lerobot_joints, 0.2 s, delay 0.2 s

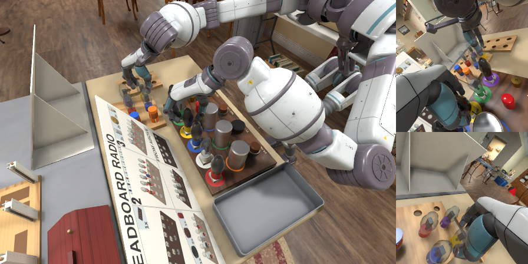R joints 115 15 -69 74 36 -109 91, 931 -39 86, -1 -1 -100, 68 -73 0, 47, tips 21 24 153, 30 91 155, 6 92 154. L joints 93 42 -39 106 56 -87 22, 805 187 104, 0 0 -100, -92 39 0, 47, tips 21 -24 153, 30 -91 155, 6 -92 154. Torso joints 279. Camera 921 612 562, -21 -59 -78, -95 33 1
{"right_j1.pos": 115.3, "right_j2.pos": 14.9, "right_j3.pos": -69.0, "right_j4.pos": 73.9, "right_j5.pos": 36.1, "right_j6.pos": -109.0, "right_j7.pos": 90.7, "right_grip.pos": 40, "right_thumb_x.pos": 21.3, "right_thumb_y.pos": 24.0, "right_thumb_z.pos": 153.3, "right_index_x.pos": 29.7, "right_index_y.pos": 91.4, "right_index_z.pos": 154.9, "right_middle_x.pos": 5.9, "right_middle_y.pos": 91.9, "right_middle_z.pos": 154.5, "left_j1.pos": 93.2, "left_j2.pos": 41.9, "left_j3.pos": -39.2, "left_j4.pos": 106.3, "left_j5.pos": 56.3, "left_j6.pos": -87.2, "left_j7.pos": 21.5, "left_grip.pos": 40, "left_thumb_x.pos": 21.4, "left_thumb_y.pos": -23.9, "left_thumb_z.pos": 153.3, "left_index_x.pos": 29.7, "left_index_y.pos": -91.1, "left_index_z.pos": 154.9, "left_middle_x.pos": 5.9, "left_middle_y.pos": -91.8, "left_middle_z.pos": 154.5, "t1.pos": 279.3}

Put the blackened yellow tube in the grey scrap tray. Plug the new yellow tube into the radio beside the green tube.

{"right_j1.pos": 115.0, "right_j2.pos": 14.8, "right_j3.pos": -68.8, "right_j4.pos": 73.9, "right_j5.pos": 35.9, "right_j6.pos": -109.0, "right_j7.pos": 90.6, "right_grip.pos": 37, "right_thumb_x.pos": 21.3, "right_thumb_y.pos": 26.0, "right_thumb_z.pos": 153.3, "right_index_x.pos": 29.7, "right_index_y.pos": 88.4, "right_index_z.pos": 154.9, "right_middle_x.pos": 5.9, "right_middle_y.pos": 89.9, "right_middle_z.pos": 154.5, "left_j1.pos": 93.1, "left_j2.pos": 41.9, "left_j3.pos": -39.2, "left_j4.pos": 106.3, "left_j5.pos": 56.3, "left_j6.pos": -87.1, "left_j7.pos": 21.5, "left_grip.pos": 37, "left_thumb_x.pos": 21.4, "left_thumb_y.pos": -25.9, "left_thumb_z.pos": 153.3, "left_index_x.pos": 29.7, "left_index_y.pos": -88.2, "left_index_z.pos": 154.9, "left_middle_x.pos": 5.9, "left_middle_y.pos": -89.8, "left_middle_z.pos": 154.5, "t1.pos": 280.7}
